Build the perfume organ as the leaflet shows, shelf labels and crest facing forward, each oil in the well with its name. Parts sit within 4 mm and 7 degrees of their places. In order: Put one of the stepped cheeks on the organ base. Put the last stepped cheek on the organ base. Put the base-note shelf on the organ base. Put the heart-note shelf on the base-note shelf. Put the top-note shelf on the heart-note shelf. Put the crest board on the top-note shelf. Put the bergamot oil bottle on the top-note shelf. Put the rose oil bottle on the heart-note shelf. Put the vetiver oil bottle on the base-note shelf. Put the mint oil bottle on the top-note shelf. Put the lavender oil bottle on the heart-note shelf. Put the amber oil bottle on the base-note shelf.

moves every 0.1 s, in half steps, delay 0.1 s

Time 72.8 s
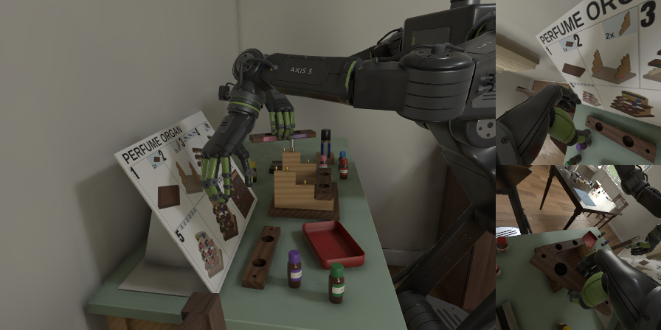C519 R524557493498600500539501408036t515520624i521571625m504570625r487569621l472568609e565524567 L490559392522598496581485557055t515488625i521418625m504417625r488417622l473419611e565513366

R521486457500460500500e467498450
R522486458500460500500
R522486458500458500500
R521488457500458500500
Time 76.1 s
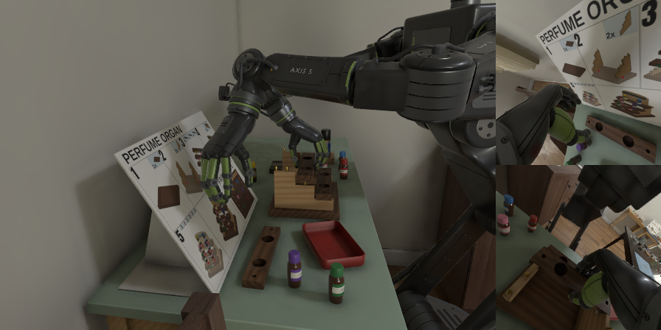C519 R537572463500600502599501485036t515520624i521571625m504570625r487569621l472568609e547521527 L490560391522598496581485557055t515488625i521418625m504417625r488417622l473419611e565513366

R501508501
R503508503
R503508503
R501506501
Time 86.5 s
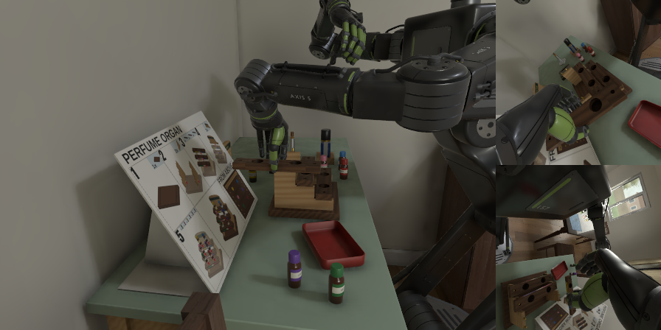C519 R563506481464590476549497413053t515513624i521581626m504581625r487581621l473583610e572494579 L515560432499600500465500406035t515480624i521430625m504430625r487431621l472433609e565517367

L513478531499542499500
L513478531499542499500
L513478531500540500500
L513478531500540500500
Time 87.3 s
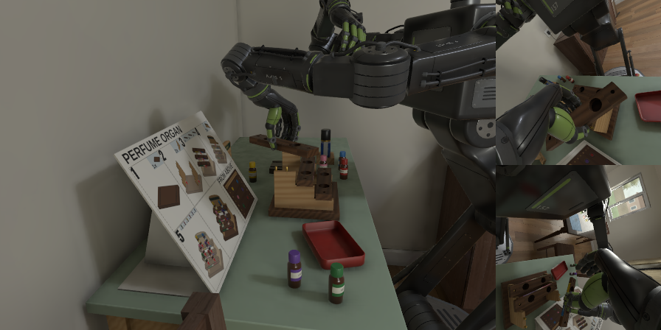C519 R563506481464590476549497413053t515513624i521581626m504581625r487581621l473583610e572494579 L519552446500600500416500445035t515480624i521430625m504430625r487431621l472433609e554511388

L513482531499542501500e487460553
L513482531499542501500e488456554
L511482529500540500500e492462553
L512486528500540500500
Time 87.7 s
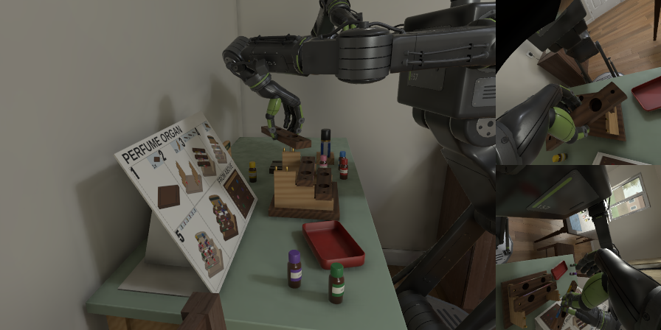C519 R563506481464590476549497413053t515513624i521581626m504581625r487581621l473583610e572493579 L521549453500600499403499474035t515480624i521430625m504430625r487431621l472433609e551502400

L511484529501542501500
L511488529500542500500e501484558
L511492529500540500500e502474557
L512502528500540500500t498484497i499509498r501502500e505470554
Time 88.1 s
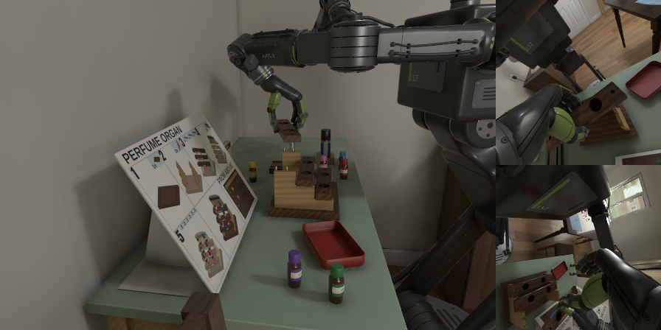C519 R563505481464590476549497413053t515513624i521581626m504581625r487581621l473583610e571494579 L523546460500600500400500506035t515480624i521430625m504430625r487431621l472433609e550499411

L511516526500538500500e506480555
L509542517500526500500e506510535
L506564505e501540517
L503562497t501484497r500504499e500546508
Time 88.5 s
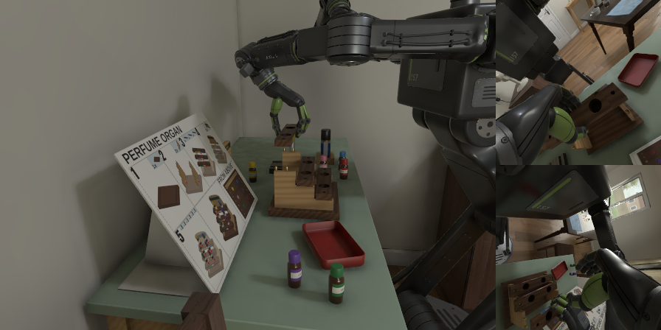C519 R563505482464590476549496413053t515513624i521581626m504581625r487581621l473583610e571494579 L525553465500600500404500529035t513480624i521430625m504430625r488431622l472433609e551496421

L501542499501500501500e502536504
L503518500e500512506
L504502498e501502501
hold
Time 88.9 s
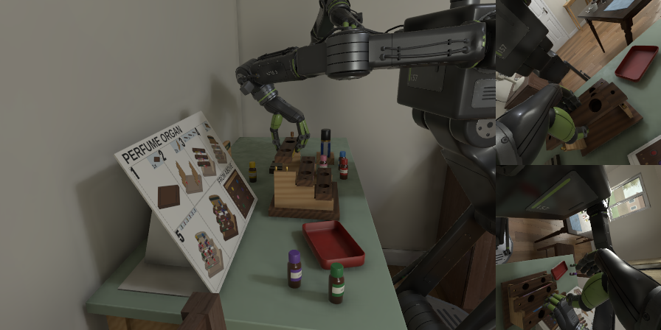C519 R563505481464590476549496413053t515513624i521581626m504581625r487581621l473583610e571494579 L525561465500600500404500529035t514480624i520430625m504430625r488431622l472433609e551503422

hold
hold
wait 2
L504498496
L503498494
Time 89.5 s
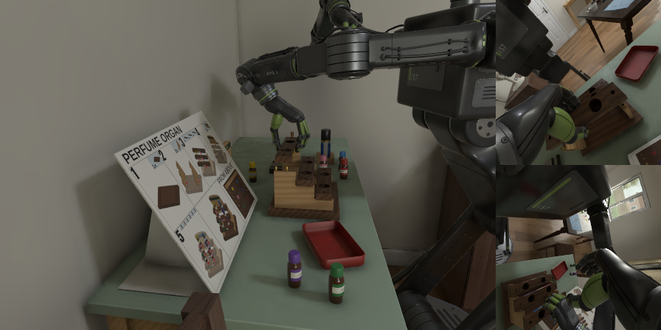C519 R563506481464590476549496413053t515513624i521581626m504581625r487581621l473583610e571494579 L525561465500600500404499529035t514481624i520430625m504430625r488431622l472433609e551503422

hold
hold
hold
L508506497499498501500
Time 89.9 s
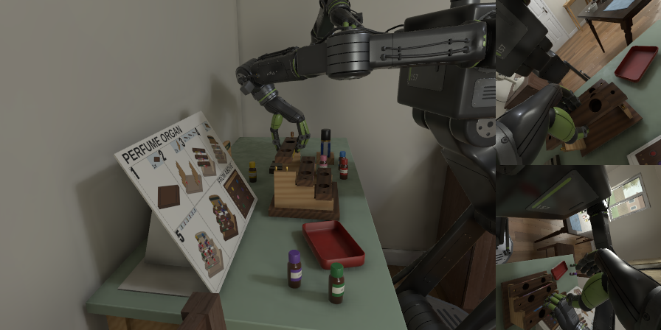C519 R563506481464590476549496413053t515513624i521581626m504581625r487581621l473583610e571494579 L525561464500600500404500529035t514481624i520430625m504430625r488431622l472433609e551503421

L513514495500494503500t502484497
L510510495
hold
hold
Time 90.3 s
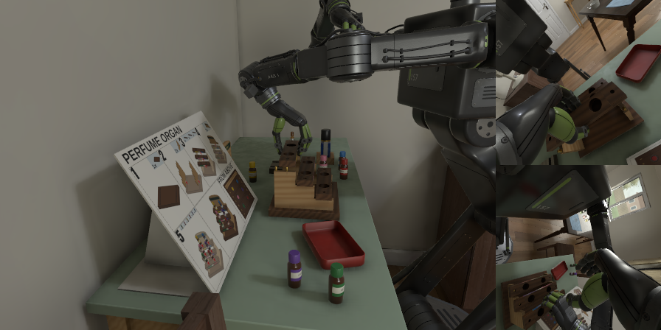C519 R563506481464590476549496413053t515513624i521581626m504581625r487581621l473583610e571494579 L526563464498600500404498526035t515481625i520430625m504431625r488432622l472433609e551504419

L503498500
hold
hold
hold
L503498500500502500500
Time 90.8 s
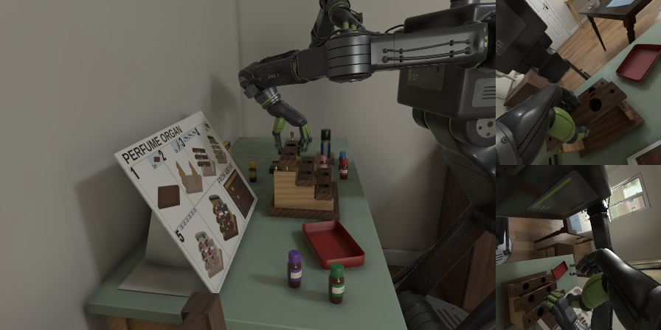C519 R563506481464590476549496413053t515513624i521581626m504581625r487581621l473583610e571494579 L526563464498600500404498526035t515481625i520430625m504431625r488432622l472433609e551504419

L501500501500506500500
L503502500t499484497i500508499
L504506498
L504508498
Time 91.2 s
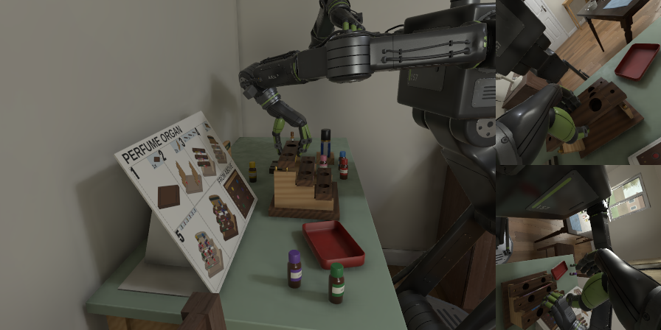C519 R563506481464590476549496413053t515513624i521581626m504581625r487581621l473583610e571494579 L526564465499600500404499529035t515481625i521430625m504431625r488432622l472433609e551504420

L501508499
L501508499
L503508497
L503508497
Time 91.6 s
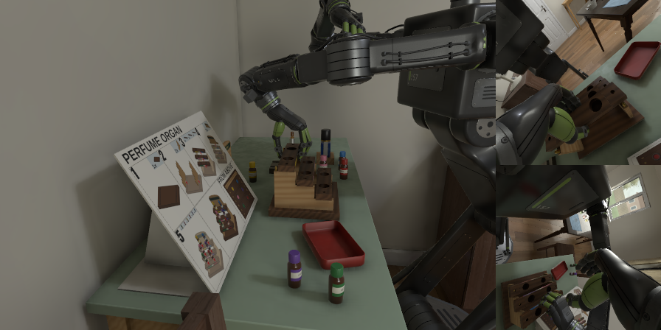C519 R563506481464590476549496413053t515513624i521581626m504581625r487581621l473583610e571494579 L526567465499600500404499529035t515481625i521430626m504431625r488432622l472433609e551506421

L503506497
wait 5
Lt500492499i500504499m500502499r500501500
L501502499t500499500i500501500m500501500r500501500
Lt500502500i500498500m500498500r500498500l500498500
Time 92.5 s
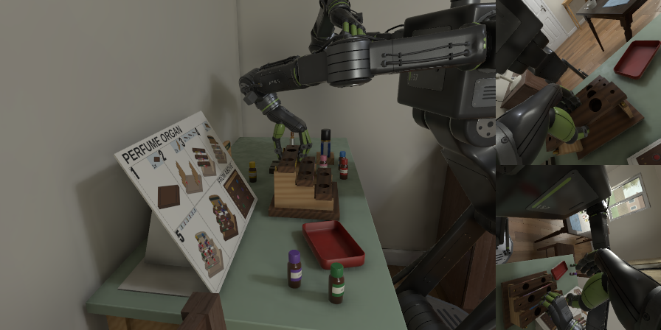C519 R563506481464590476549496413053t515513624i521581626m504581625r487581621l473583610e571494579 L526567465499600500404499529035t515481625i521430626m504431625r488432622l472433609e551506421

Lt500504500i500496500m500496500r500496500l500495500
Lt500508500i500489500m500490500r500487500l500486500
Lt500506500m500490500l500485500
L504498498t500502500i500494500m500494500r500493500l501490499
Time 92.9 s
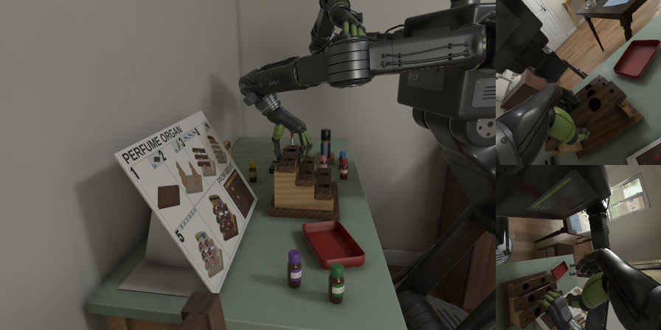C519 R563506481464590476549496413053t515513624i521581626m504581625r487581621l473583610e571494579 L526568465499600500404499529045t515485625i521425626m504426625r488426622l472427610e551507421

Li500499500
R493504505499506499500t500512500i500488500m500488500r500488500l500490500 L503492497
R476516514498518496500 L503482497t500499500
R461528524497528494500t500502500i500499500m500499500r500495500l500494499 L503474497
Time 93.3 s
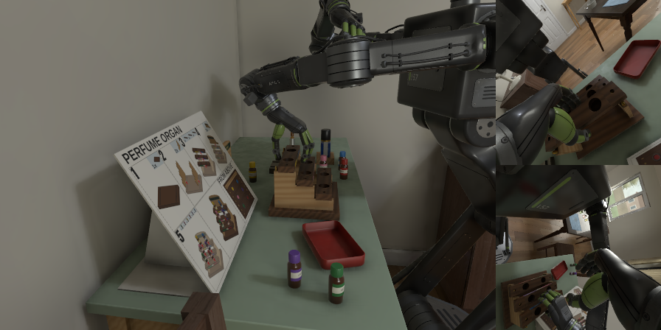C519 R562506482464590477547496412048t515515624i521578626m504578625r487578622l473580610e572494580 L526568464499600500404499529053t515488625i521419626m504420625r488419622l473417609e551506421

R452534529494534495500t501506499i500498499m500500499r500497500l500496499 L501470499
R447536530494536495500t500503500i500497500m500497500 L506466497501496501500
R448536533494536495500t501503500i500495500m500497500l500498500 L511464491502486504500e495478470
R446538532494536495500t501506499i500494499m500497500 L515470484503476506500e495476452
